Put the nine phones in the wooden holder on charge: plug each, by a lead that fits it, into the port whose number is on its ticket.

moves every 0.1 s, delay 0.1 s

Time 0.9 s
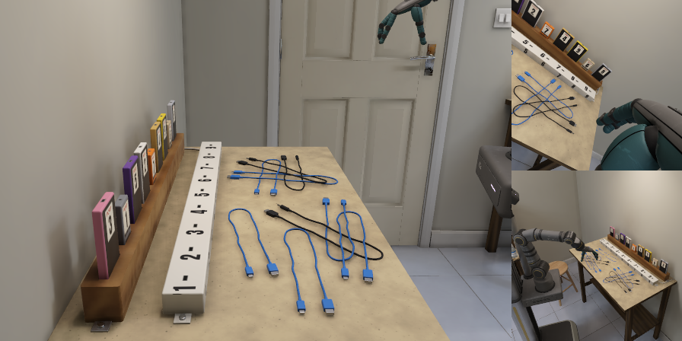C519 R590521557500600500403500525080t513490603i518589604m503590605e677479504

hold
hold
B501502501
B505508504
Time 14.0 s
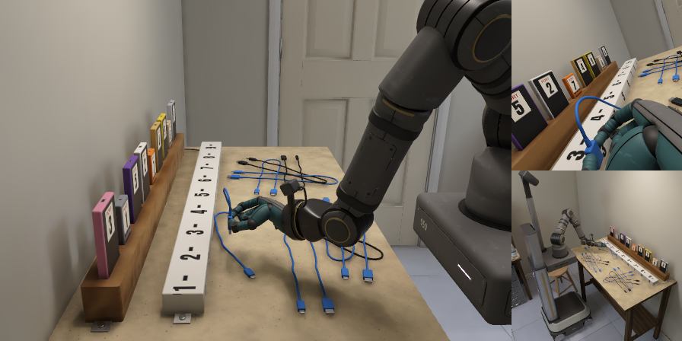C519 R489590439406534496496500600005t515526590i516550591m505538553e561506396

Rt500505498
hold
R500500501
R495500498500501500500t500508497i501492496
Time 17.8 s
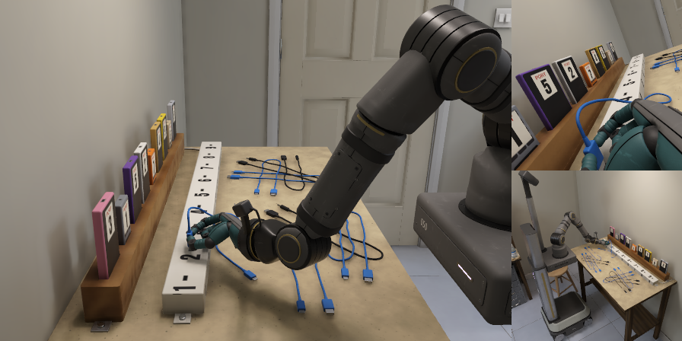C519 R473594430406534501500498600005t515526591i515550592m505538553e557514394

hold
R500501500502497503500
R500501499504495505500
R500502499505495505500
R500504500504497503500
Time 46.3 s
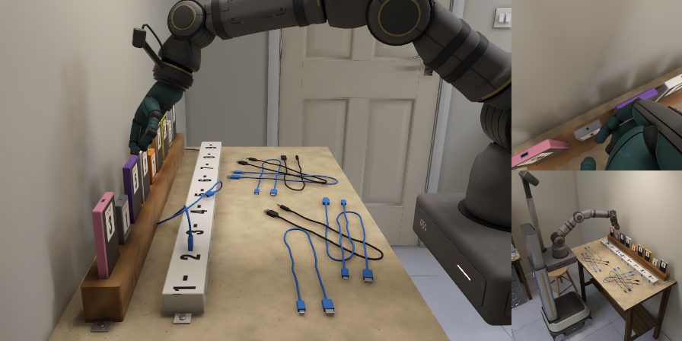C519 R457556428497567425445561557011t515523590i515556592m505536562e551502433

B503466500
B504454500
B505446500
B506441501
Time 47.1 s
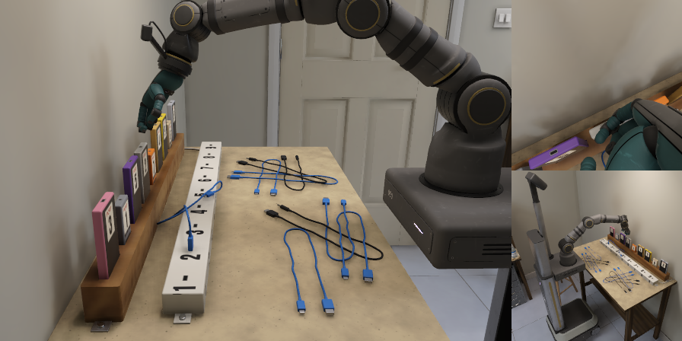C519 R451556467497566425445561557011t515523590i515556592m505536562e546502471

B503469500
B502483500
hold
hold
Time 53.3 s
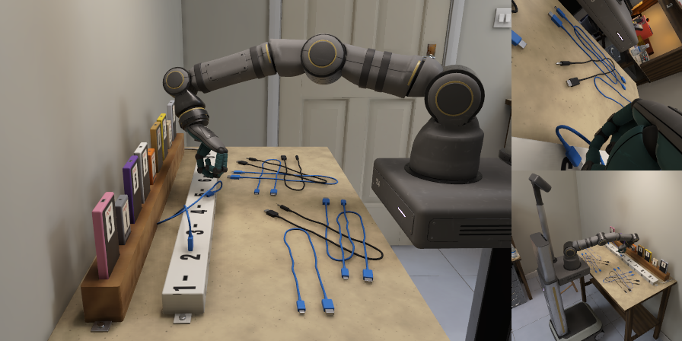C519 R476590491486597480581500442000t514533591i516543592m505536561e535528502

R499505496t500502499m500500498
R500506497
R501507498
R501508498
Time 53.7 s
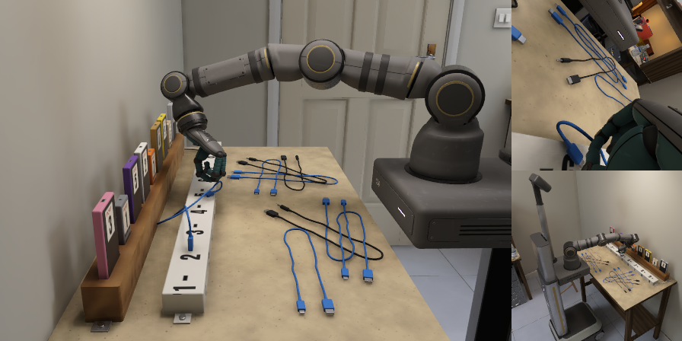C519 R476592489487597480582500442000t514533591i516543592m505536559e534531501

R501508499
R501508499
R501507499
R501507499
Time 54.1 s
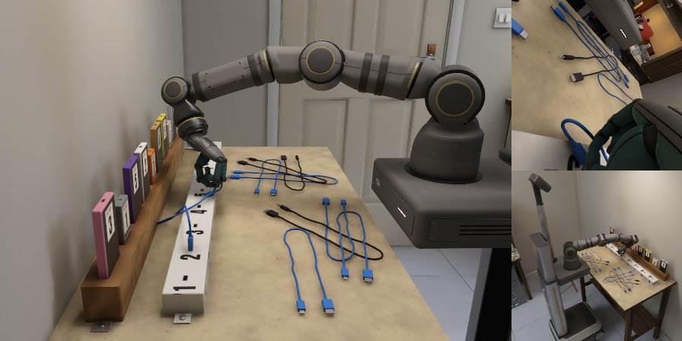C519 R476595489487597480582499442000t514533591i516542592m505536559e534531501

R502506500
R502506500
R501504500
hold
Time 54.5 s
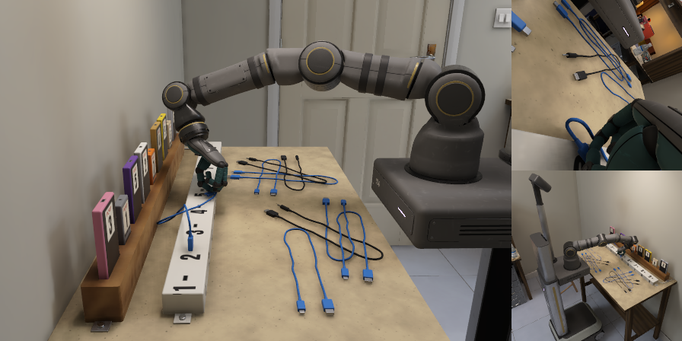C519 R477597489487597480582499442000t514533591i516542592m505536559e534531501

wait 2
Rt501500500i500501500m500500501
Rt500496500i499507501m500500502
Rt500493500i498510500
Rt500493501i498510501m500500502
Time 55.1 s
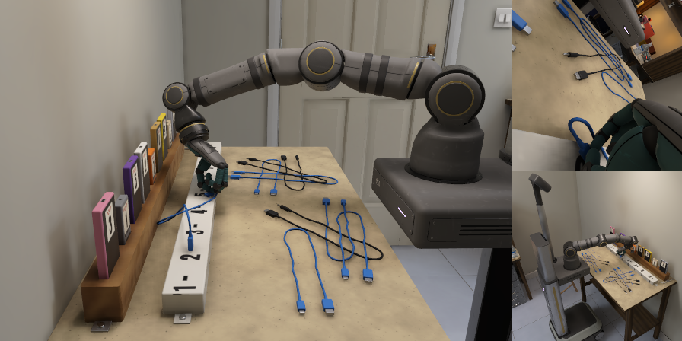C519 R477597489487597480582500442000t514532590i516545591m505536560e534531501

Rt501494500i499508500m500500502
Rt501495500i500503500
hold
Rt500499500i500499500
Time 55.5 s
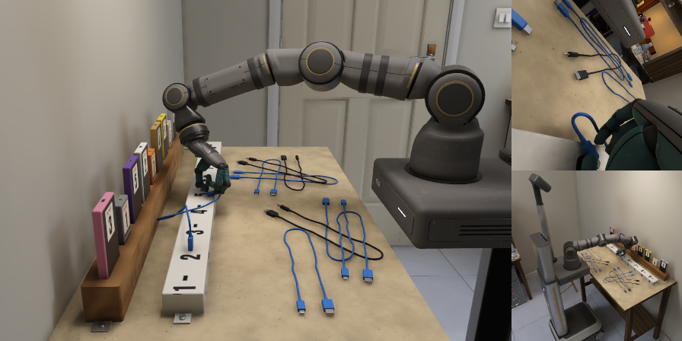C519 R476598489487597480582500442008t515525590i515554591m505536562e534532501

R500501500500500501500t500501500
R500502501501500502500
R501503501502500503500
R501503501502500503500
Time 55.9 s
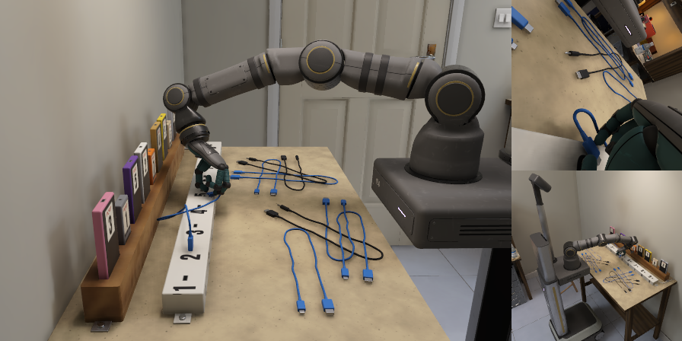C519 R476598489485597481582502442007t515525590i515553591m505536562e535530502

R501503501502500503500i500499501
R501503501502500504500
R502503500503500505500
R503503499504500506500
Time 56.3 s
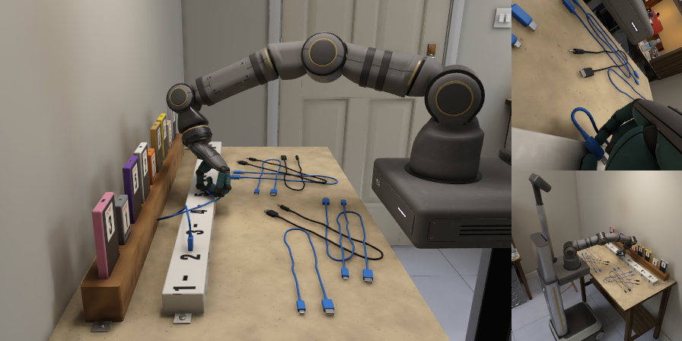C519 R477599489481597483582506442006t515526590i515553592m505536562e536527502

R503504498505500506500e506478497
R503504497505500506500
Ri499501501
Ri499503502
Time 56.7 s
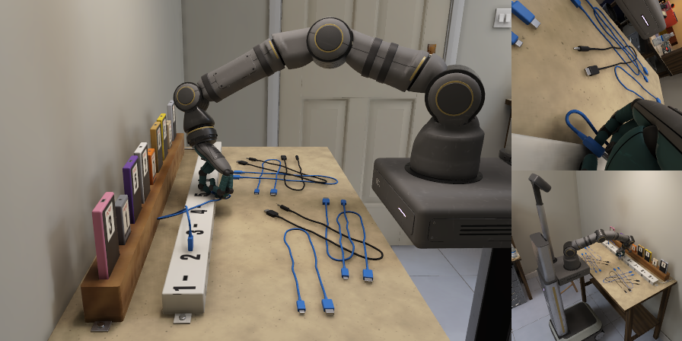C519 R478600488474596489581515443005t515526590i515550590m505536562e538519502

hold
hold
Rt499501501i499504503
hold
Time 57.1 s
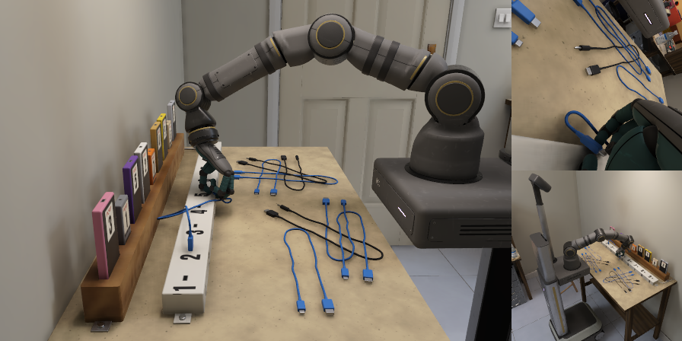C519 R478600488474596489581515443005t515526590i515551590m505536562e538518502

Ri499502501
Ri500499499
hold
hold
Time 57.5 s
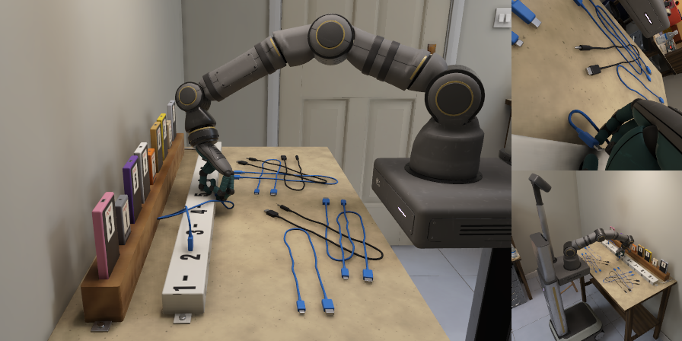C519 R478600488474596489581516443006t514526590i514554592m505536562e538518502

hold
R501498499t500497502i500501500
R501495499t500495502i500503500
R502490499i500502499
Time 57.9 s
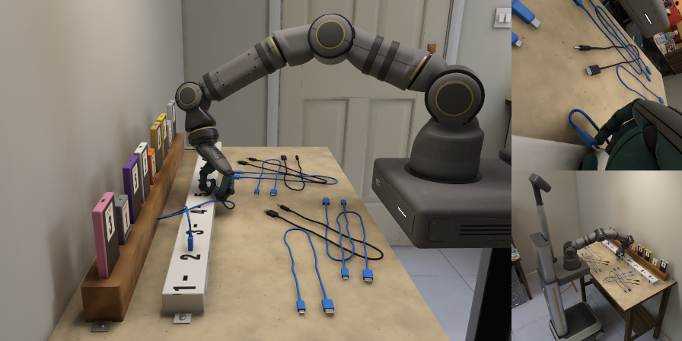C519 R478599488474596489581516443008t514524591i515555592m505536562e538518502

R502486499t500497500
R502481499t500500499
R501480499500501499500
R501482500500506497500
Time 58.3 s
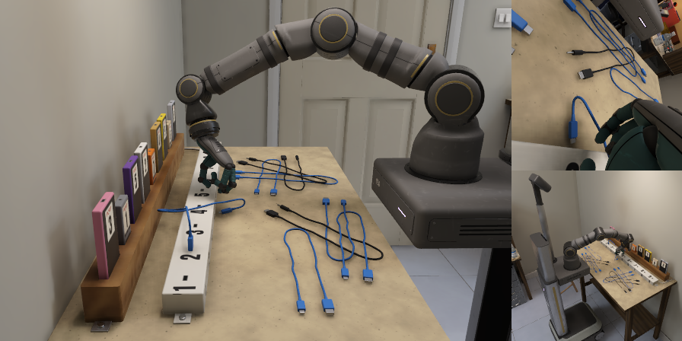C519 R478595488474596489581515443011t514522591i515556591m505536562e539515502

R502487501501513493500
R502491501502517491500
R503493501502519490500
R503494501502520490500
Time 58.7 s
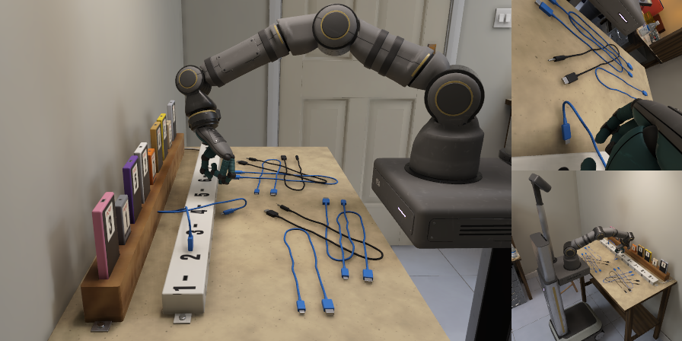C519 R479590488480598494573511432011t514522591i515556591m505536562e540514502

R503495502501520489500
R502495502501520489500
R502495502501520489500
R503495502502520490500
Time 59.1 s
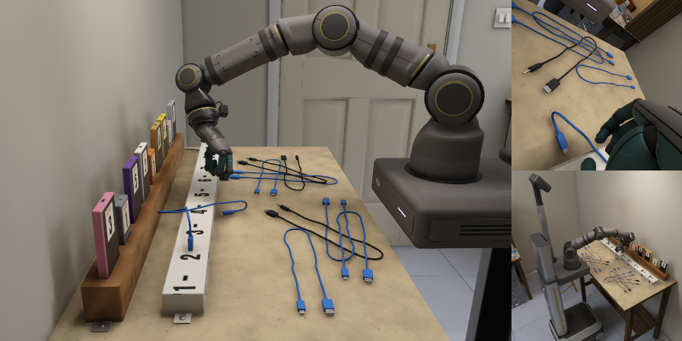C519 R480589489491600499556504417011t514522591i515556591m505536562e540514502

R503495502502520490500
R503495502502519490500
R502495502502519490500
R502498502501518490500
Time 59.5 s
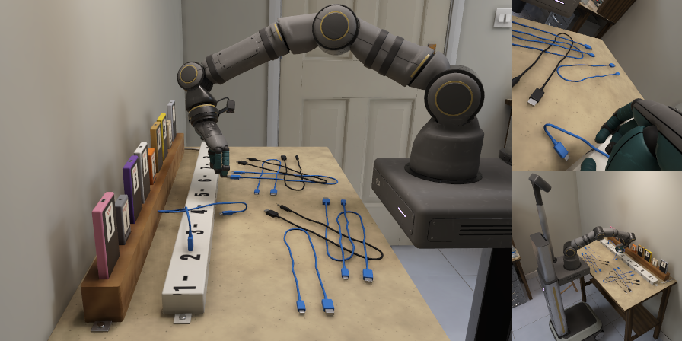C519 R482587489503600502536501407011t514522591i515556591m505536562e541513502

R502500502501517491500
R502502502501512494500
R501501501
R500500501500502499500
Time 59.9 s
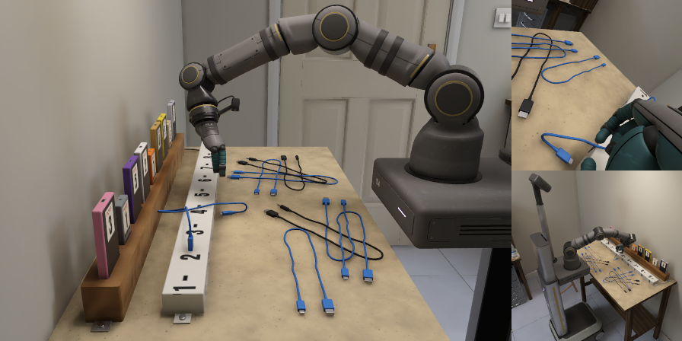C519 R483587490513599502519500402011t514522591i515556591m505536562e541514503

hold
hold
hold
Rt500499501i499502502
Rt500494507i498508509
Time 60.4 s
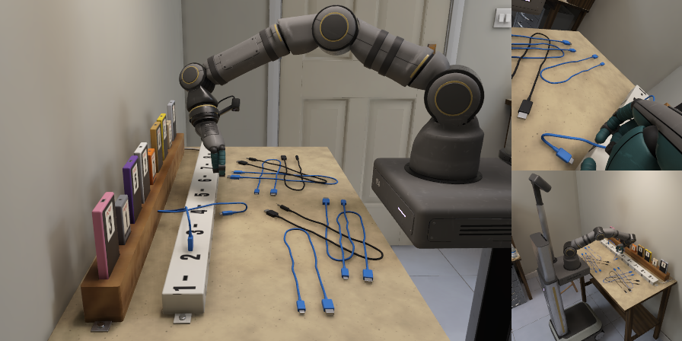C519 R483587490513599502518500402011t514522591i515556591m505536562e541514503

Rt500483513i498520513
Rt501474512i499526510
Rt499474505i500521503
Rt498483500i501512500
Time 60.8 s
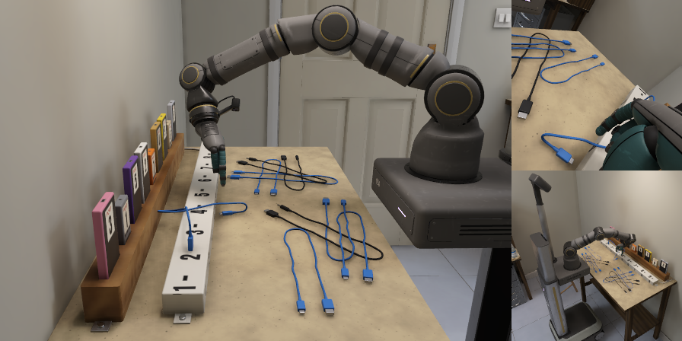C519 R483587490513599502518500402044t515502605i512581605m505536562e541514503

Ri501506499
Rt499497499
hold
hold
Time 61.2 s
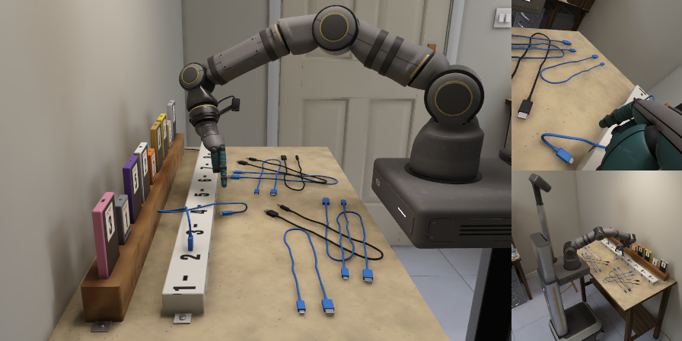C519 R483587490513599502518500402060t513490603i513589604m505536562e541514503

R502500499500499501500t500509501i500495501
R503501498500499503500t500515501i500489501
R504501497499498504500t500515501i500489501
R504502497499499505500t500513500i500488500
R505502497499498505500t500513500i500487500
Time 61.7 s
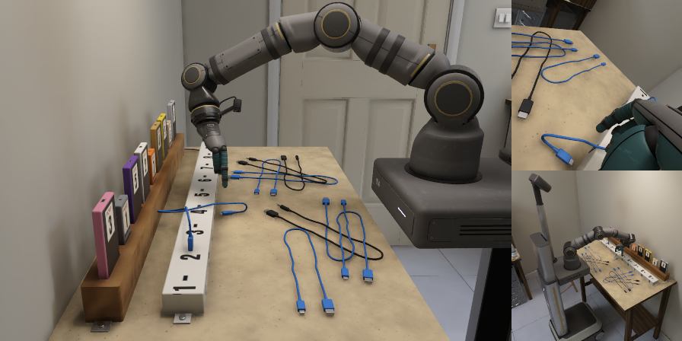C519 R483588489511599502519500402042t513503604i513579605m505536562e542512503

R505502497499498505500t500514500i500487500
R504502498499498505500t500512500i500488500
R504501498499499505500t500509500i500488500
R504501498499499505500t500499500i500498500
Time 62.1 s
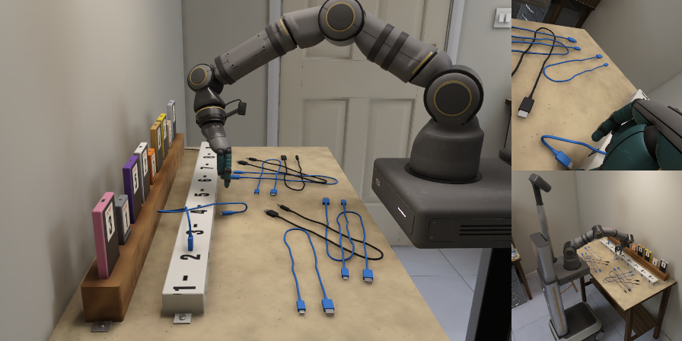C519 R485589488504600501522500402017t513519605i513562605m505536562e544508504

R504501497499498505500t500504499i500494499m500500498
R504502497499498505500t500502500i500496500m500501500
R504502497499498505500t500502500i500497500
R504503498499499504500t500506499i500495499m500500498
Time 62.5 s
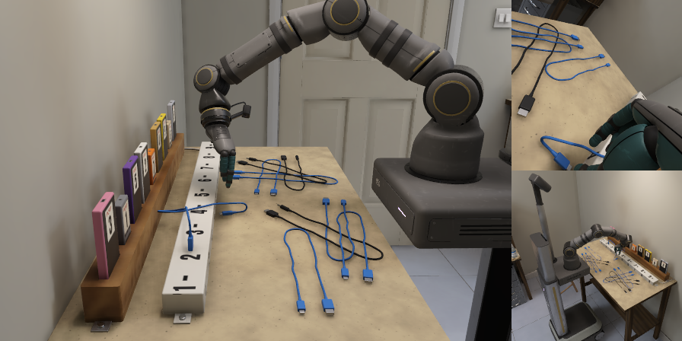C519 R486589487499600500523500403012t513522604i513556605m505536561e546506504

R503504499t500499500i499500500m500500501
R501506500t500503499i500497499m500499500
R500507500t500499501i500501501m500500502
R500508500t500502500i500499500m500501500
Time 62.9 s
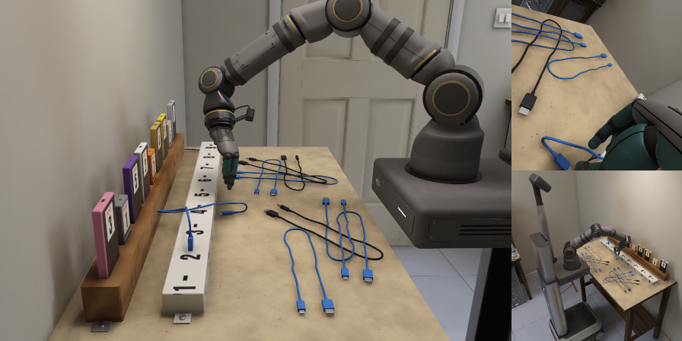C519 R487590487496600499524500403009t513524604i513554605m505536562e547505505

R500508500t500505499i500496499m500500498
R500510500t500499500i500501500m500500501
R500512500m500500501
R500514500
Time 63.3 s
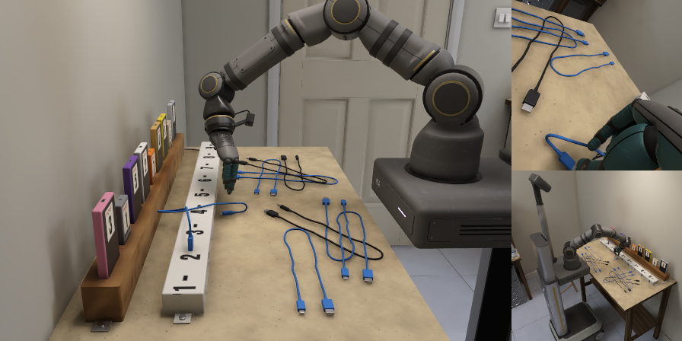C519 R487593487496600499524500403005t513527604i513552604m505536561e546506505

R500515500
R501516499
R501516499
R501513498
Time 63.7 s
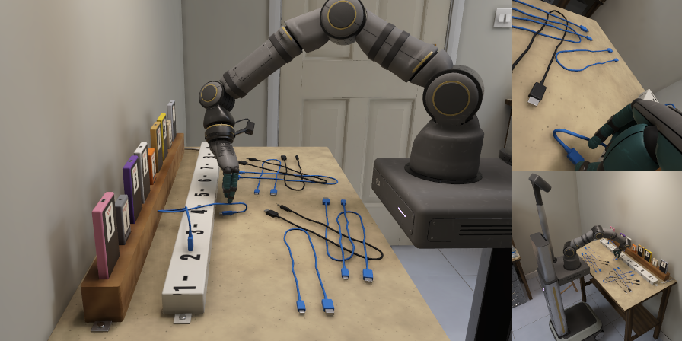C519 R487598487496600499524500403009t513524604i513555605m505537563e544509506

R501509496
R501506494
R501504493
R501504495
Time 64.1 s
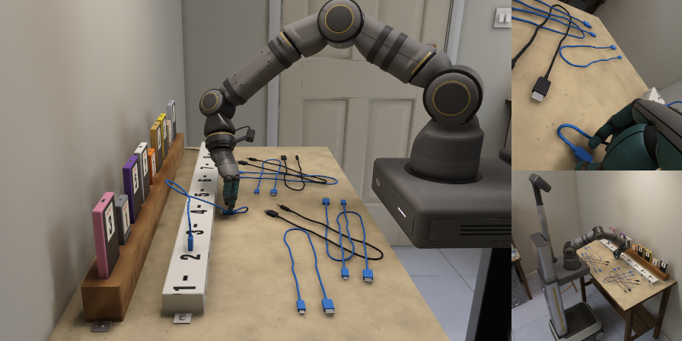C519 R487602485496600499524500403009t513524604i513555605m505537563e543510506

R501505497
R501506499
R500506500
R500504500
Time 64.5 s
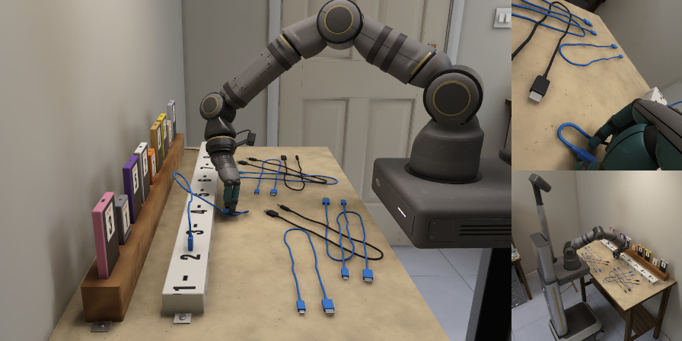C519 R487604484496600499524500403009t513524604i513555605m505537563e543511506

R500502500500500501500
hold
hold
hold
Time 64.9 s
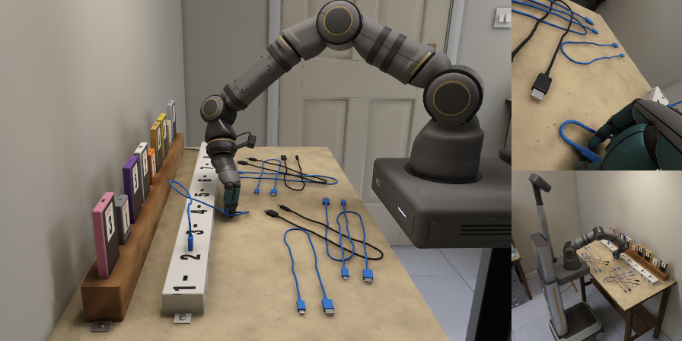C519 R487605484495600499524500403009t513524604i513555605m505537563e543511506

Ri499500500
hold
Ri499500501
hold
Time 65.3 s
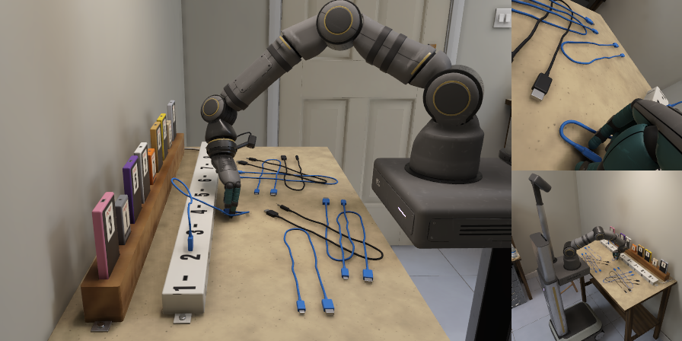C519 R487605484495600499524500403009t513524604i513555605m505537563e543511506

hold
hold
hold
Ri500501500
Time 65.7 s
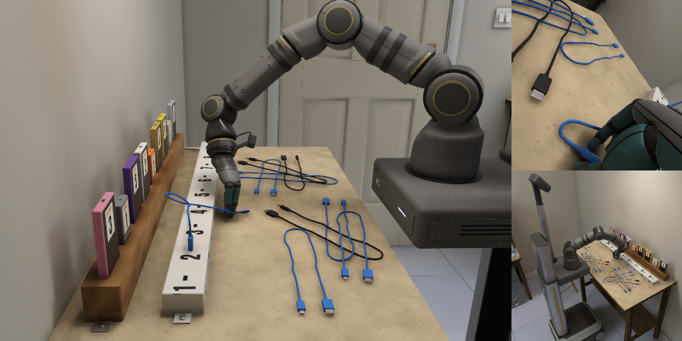C519 R487605484495600499524500403009t513523604i513554606m505537563e543511506

hold
hold
hold
hold
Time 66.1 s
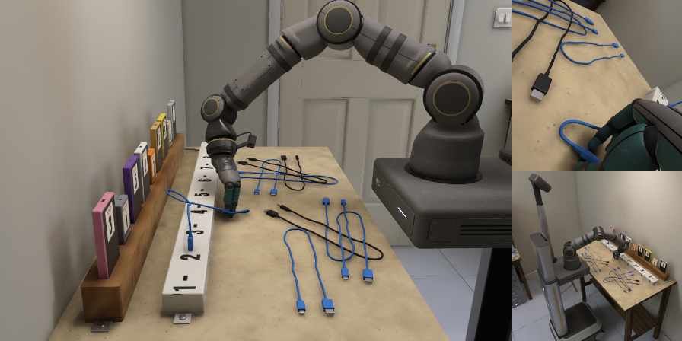C519 R487605484495600499524500403009t513523604i513554606m505537563e543511506

Ri500501499
Rt500501500i500498499
Rt500505500i500495500
Ri500497500
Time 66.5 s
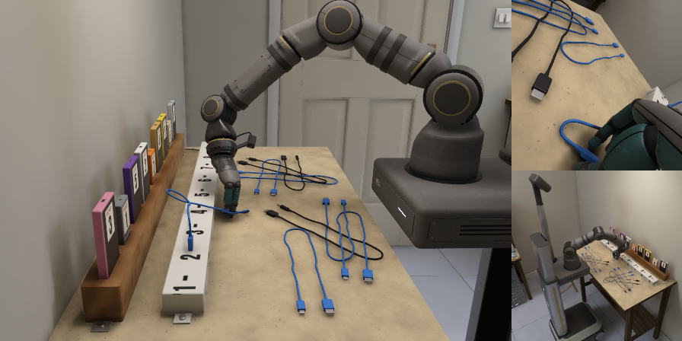C519 R487605484495600499524500403009t513524604i513554605m505537563e543511506

Ri500496500
Rt500504500i501495500
Rt500502499i500497499
Rt500507498i501493498m500500498
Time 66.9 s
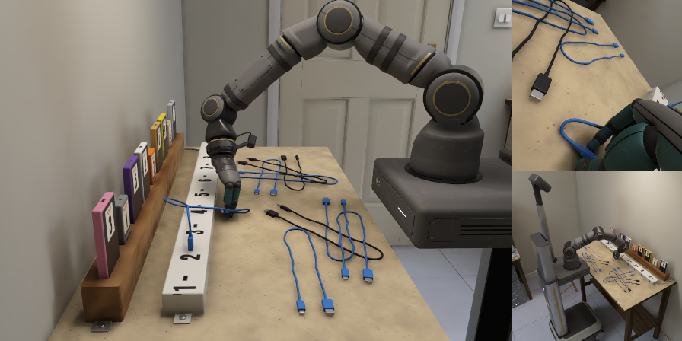C519 R487605484495600499524500403004t513527605i513551606m505537563e543511506

Rt501510497i502489496m500500497
Rt501510497
Rt501508497m500500497
Ri501492497
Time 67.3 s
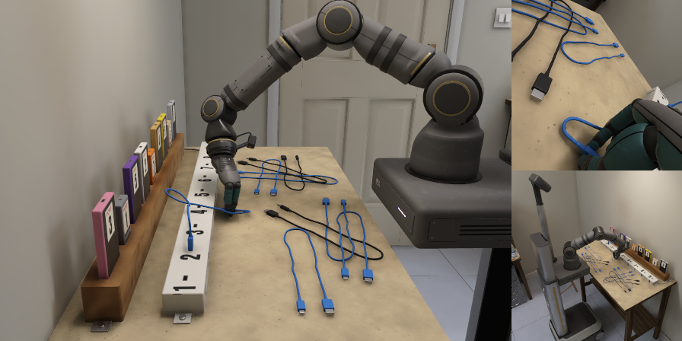C519 R487605484495600499524500403000t513531603i514547605m505537560e543511506

Rm500500497
hold
Rm500500497
hold
